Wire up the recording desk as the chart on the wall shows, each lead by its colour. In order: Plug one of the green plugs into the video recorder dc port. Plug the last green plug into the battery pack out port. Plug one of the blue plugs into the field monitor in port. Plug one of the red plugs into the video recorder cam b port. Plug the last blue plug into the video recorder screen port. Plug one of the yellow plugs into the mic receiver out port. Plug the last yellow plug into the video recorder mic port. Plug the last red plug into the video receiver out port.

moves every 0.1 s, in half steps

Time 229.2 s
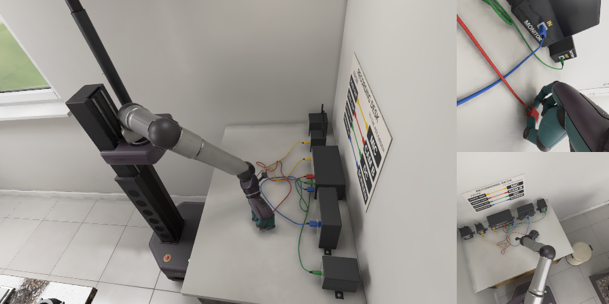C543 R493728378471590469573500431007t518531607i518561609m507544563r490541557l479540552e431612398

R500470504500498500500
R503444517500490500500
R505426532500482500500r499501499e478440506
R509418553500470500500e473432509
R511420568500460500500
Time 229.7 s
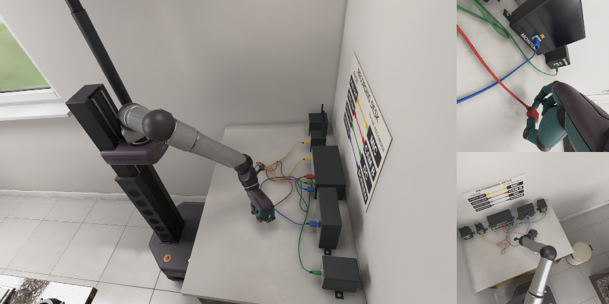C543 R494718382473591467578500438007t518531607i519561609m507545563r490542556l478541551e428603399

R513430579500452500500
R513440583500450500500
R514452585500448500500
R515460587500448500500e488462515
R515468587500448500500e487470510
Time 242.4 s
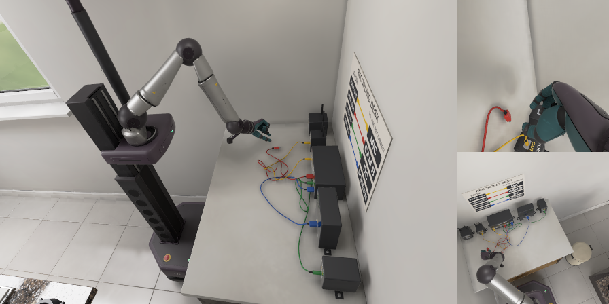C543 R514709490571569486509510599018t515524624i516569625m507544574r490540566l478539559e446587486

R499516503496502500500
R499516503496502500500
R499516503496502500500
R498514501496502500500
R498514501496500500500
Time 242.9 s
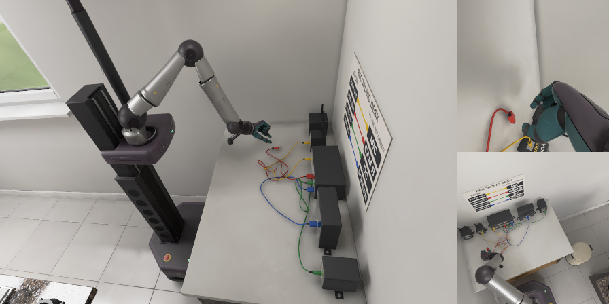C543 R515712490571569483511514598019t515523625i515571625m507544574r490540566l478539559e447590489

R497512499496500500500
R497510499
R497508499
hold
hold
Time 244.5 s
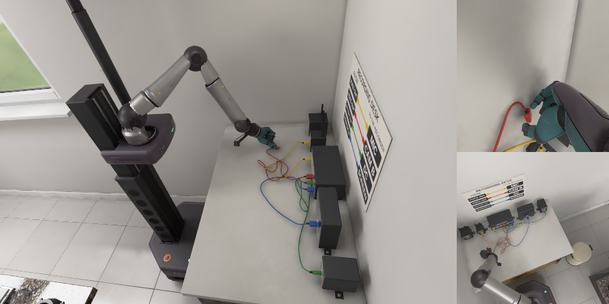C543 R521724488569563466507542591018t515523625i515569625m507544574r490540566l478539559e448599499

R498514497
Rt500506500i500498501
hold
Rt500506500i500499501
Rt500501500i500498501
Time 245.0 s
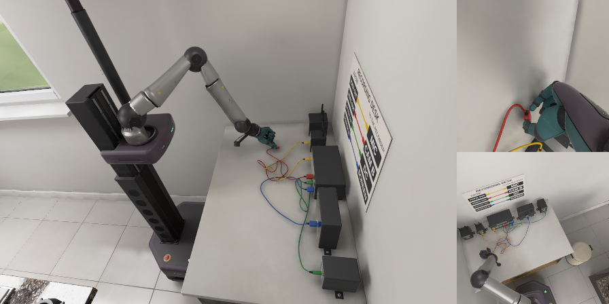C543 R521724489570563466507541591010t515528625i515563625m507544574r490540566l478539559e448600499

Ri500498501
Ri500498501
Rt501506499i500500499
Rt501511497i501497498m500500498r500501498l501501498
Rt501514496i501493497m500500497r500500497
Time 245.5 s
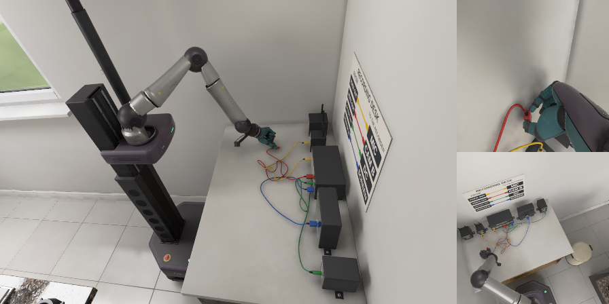C543 R521724488570563466507541591008t515529624i516561624m507544573r490540565l479539559e448600499

Rm500500497r500500497l501501497
Rm500500497r500500497
Rt502511497m500500497r500500497l500500498
Rm500500497r500500497l500500498
hold
Rm500500497r500501497l500501498
hold
R496502493498500501500m500500497r500501498l500501498
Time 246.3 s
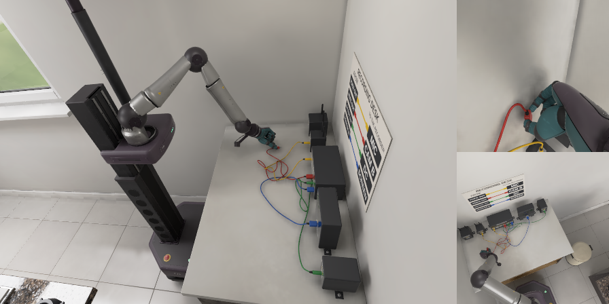C543 R521724488570563466507541591007t515530624i516561624m507544566r490541558l479541553e448600499

R496498493
R495490491507500500500m499501498r499501498l500501498
R495482491519500500500
R496474490534500498500
R498468492543500497500t501506499i501495499m500500499r500502499
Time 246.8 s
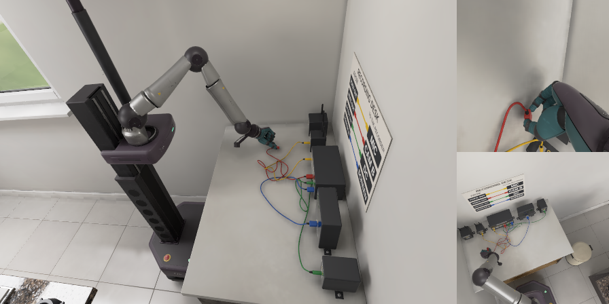C543 R521723487570565471507535594008t515531624i515562624m506545563r490542556l478542551e450598494

R498468492547500497500t500503500i500497500m500500501r500501501l500499501e521490426
R498468492549500496500t500504499i500496499l501499501
R496474490549500496500t501506498i501494498
R496478490545500496500t500507498i501493498
R496486493533498496500t500508498i501492498m500500499r500500499
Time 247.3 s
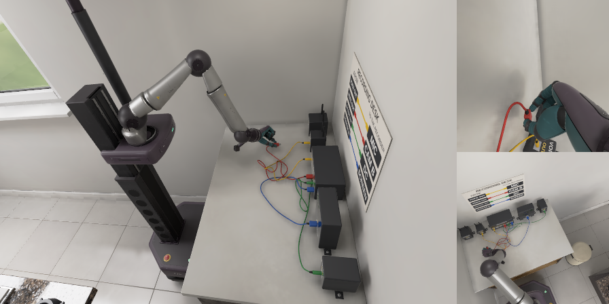C543 R521717487571570493508503600008t515531624i516562625m506545564r490543557l479541552e454597480

Rt500507498i501493498l500501499
Rt500503499i500496499
Rm500500502r500500501l500500501
Rr500499502
Rm500499503r500499502l501499502
R499496498
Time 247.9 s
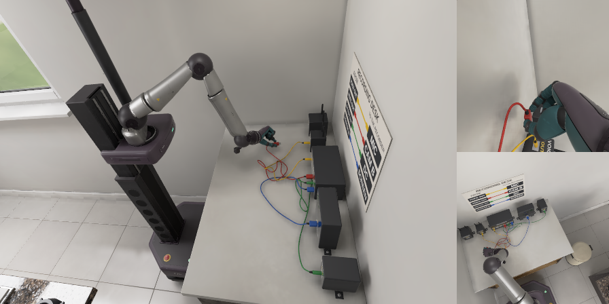C543 R521717487572570499507495600008t515530624i515562625m506544565r490542558l478541553e455598476

R504478502t501505499i501496499r500500501
R512456512503502501500
R534436536507504500500
R556432562512506500500
R581444582515506498500
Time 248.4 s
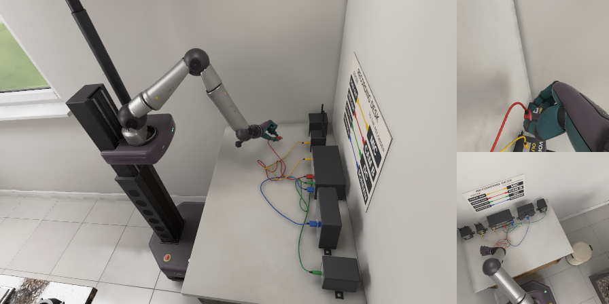C543 R525709491572570500508492599008t515530624i516562625m506544566r490542559l479541553e452594478

R594466592518508498500
R602492594520508497500
R605516591518508496500t500506499i500494498m500501499r500500499
R597538574516506495500t501507499i501493498r500501499l500500499
R584552557512504497500t501509498i501492498m500501498r500501498l500501498
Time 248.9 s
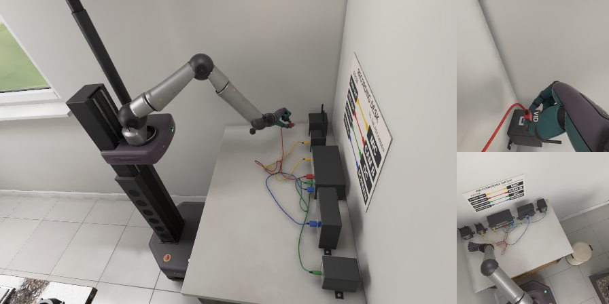C543 R545708510573569504513480597008t515530624i516562625m506544565r490542558l479541553e456603481

R563556534508504498500t501510497i501491497
R543550516t501511497i501489497m500500498r500501498
R522534505t501511497
hold
R502506499t501507498i501493498l500500499
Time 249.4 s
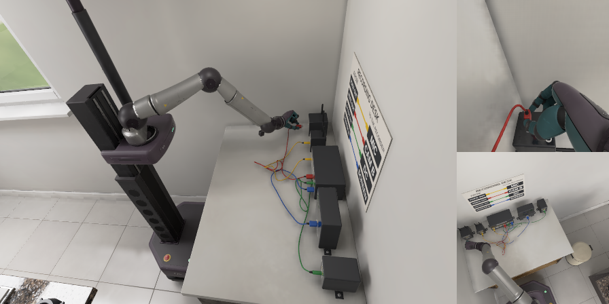C543 R554716515573568505514477596007t515531624i515561625m506545563r490543556l478542551e459616482

Rt500504499i500496499l500499500
Rm500500501r500499501l500499501
Rm500500502r500499502
Rt501505499l501500502
R502498499502504499500
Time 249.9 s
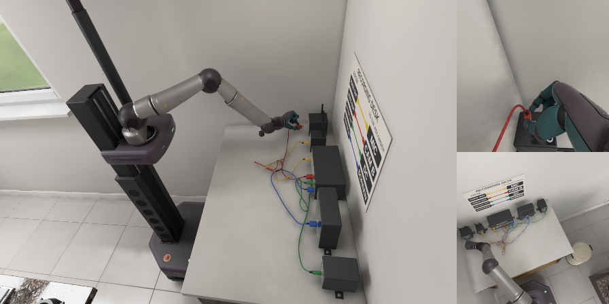C543 R554717515573568505514477596008t515530624i515562625m507544564r490542558l478541552e460617482

R504498500501506497500
R507498500501510497500
R507498500501510497500
R507496500501512497500
R507496500501512497500
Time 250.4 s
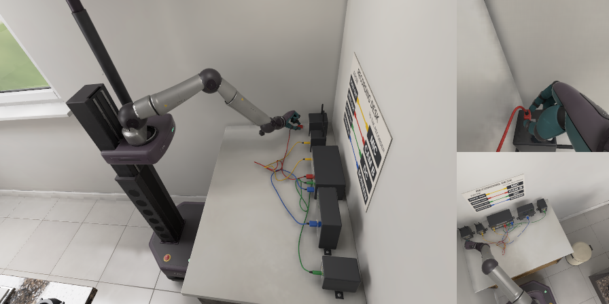C543 R556717515574567502520476595008t515530624i515561625m507544565r490542558l479541553e459617483

R507496500501512497500
R509498499500512496500
R509498499500512496500
R509498499500512496500
R509496499501512497500
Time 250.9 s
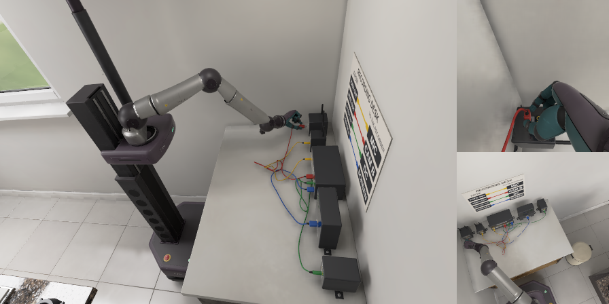C543 R558716515576565495527475593008t515530624i515561625m507544565r490542558l479541553e459618485

R507496500501512497500
R509496499t500505499i500497499m500500501
R508498498t499501501i500500501m500499510r500498508l500498506
Rt499501501
R502498496t500501501i500500501l500499505
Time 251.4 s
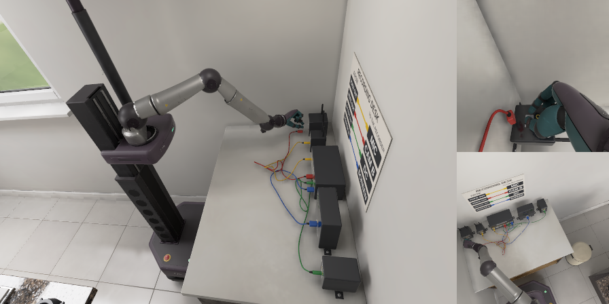C543 R560716515576564492531475592000t515536624i516558625m507543573r490540564l479539558e459619486

Rt500504500i500497500
Rt500504500i500496500
Rt500504500
Rt500500501i500499500
R493498500494498501500t500484500i499515500
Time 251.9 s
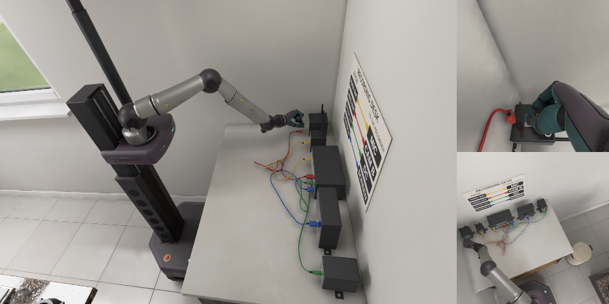C543 R561716514576564491531475592000t515540625i516554625m507543575r490540566l479539560e459619486

R487500498484494505500
R482500502475492508500
R479502501471490511500
R479502501470490512500
R479502501470490512500
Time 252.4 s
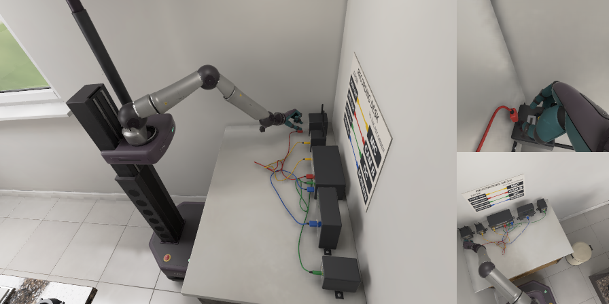C543 R558717515573566486527491596017t515524624i515569625m507544575r490540566l479539560e458616488

R479502501468490513500
R477502500468490513500
R478502502468490513500
R478502502470490512500
R482500502476492510500
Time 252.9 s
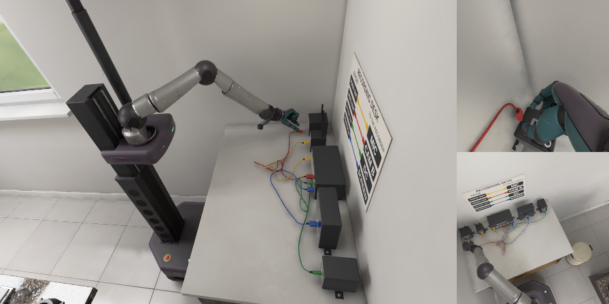C543 R554718515569568476520514597018t515524624i515569625m507544575r490540566l479539560e456611490

hold
hold
hold
hold
hold
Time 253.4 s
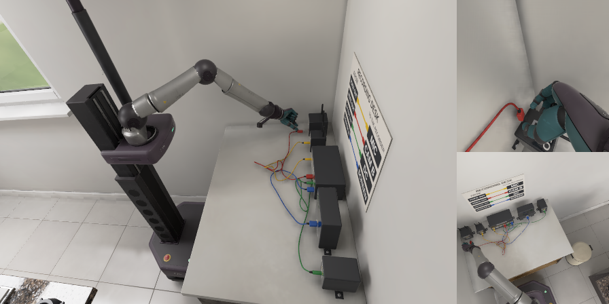C543 R553718515568568473518521596018t515524624i515569625m507544575r490540566l479539560e456610488

R501506497497500499500
R505512497496500500500
R508518498493500500500
R510518496493500500500
R508518498491498501500
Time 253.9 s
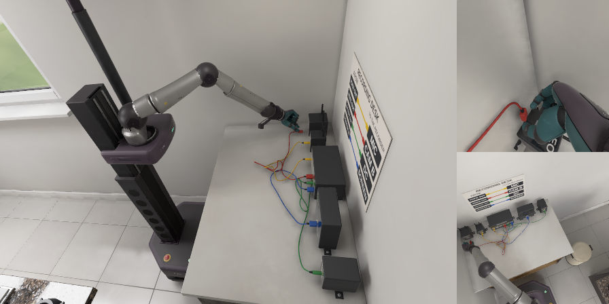C543 R554721514568567470518525595018t515524624i515569625m507544575r490540566l479539560e457613488

R508518498
R506516499496500500500
R502514499
hold
hold
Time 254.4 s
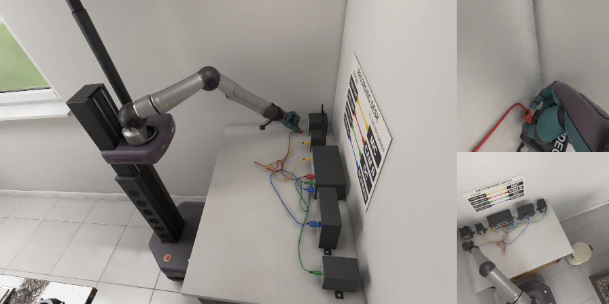C543 R556724514568567469517527595018t515524624i515569625m507544575r490540566l479539560e458617487

R496500498
Rt500505500i500496500
hold
Rt500505500i500496500
Rt500504500i500496500
Rt500504500i500496500
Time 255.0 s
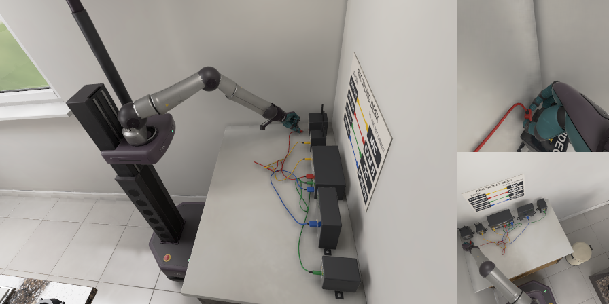C543 R556724514568567469517527595009t515530624i515564625m507544575r490540566l479539560e458617487

Rt500504500i500496500
Rt500501500i500498500
Rt500503499i501496499m500500498r500500498l500500498
Rm500500497r500500497
Rt500506499i501494499m500500497l501500497
